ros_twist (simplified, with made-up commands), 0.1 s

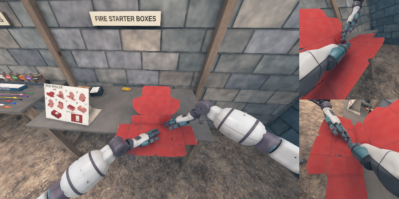R 648 -184 814, -20 -11 -97, 37 91 -17, 36, tips 73 128 92, 38 177 119, 7 191 125. L 548 44 742, 5 -39 -92, -83 50 -26, 36, tips 72 -128 92, 38 -178 120, 6 -190 125. Base. Camera 199 8 1455, 78 7 -62, 10 -100 0

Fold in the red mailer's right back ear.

right_twist: {linear: {x: -0.016, y: -0.134, z: 0.020}, angular: {x: 0.00, y: -0.02, z: 0.36}}
right_gripper: {position: 0.036}
right_thumb: {thumb_x: 0.000, thumb_y: 0.000, thumb_z: 0.000}
right_index: {index_x: 0.000, index_y: 0.000, index_z: 0.000}
right_middle: {middle_x: 0.000, middle_y: 0.000, middle_z: 0.000}
left_twist: {linear: {x: 0.000, y: 0.000, z: 0.000}, angular: {x: 0.00, y: 0.00, z: 0.00}}
left_gripper: {position: 0.020}
left_thumb: {thumb_x: 0.000, thumb_y: 0.000, thumb_z: 0.000}
left_index: {index_x: 0.000, index_y: 0.000, index_z: 0.000}
left_middle: {middle_x: 0.000, middle_y: 0.000, middle_z: 0.000}
cmd_vel: {linear: {x: 0.000, y: 0.000}, angular: {z: 0.00}}
